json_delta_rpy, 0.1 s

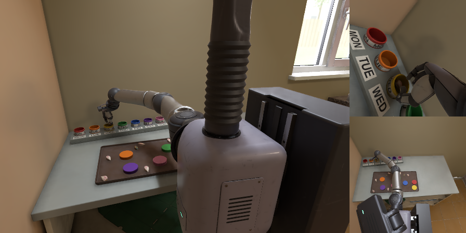R 370 -724 59, 0 0 -100, 53 -85 0, 12, tips 15 20 91, 15 53 91, 5 37 56, -8 35 50. Base. Camera 193 301 461, -17 -92 -35, -98 18 0

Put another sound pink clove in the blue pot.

{"arm": {"position": {"x": -4.1, "y": 4.2, "z": 12.1}, "rotation": {"roll": -0.3, "pitch": 0.3, "yaw": -1.0}, "grip": 0.20, "thumb": {"thumb_x": -0.2, "thumb_y": 1.2, "thumb_z": 0.0}, "middle": {"middle_x": 0.0, "middle_y": 0.0, "middle_z": 1.0}, "ring": {"ring_x": 0.0, "ring_y": 0.0, "ring_z": 1.0}}}
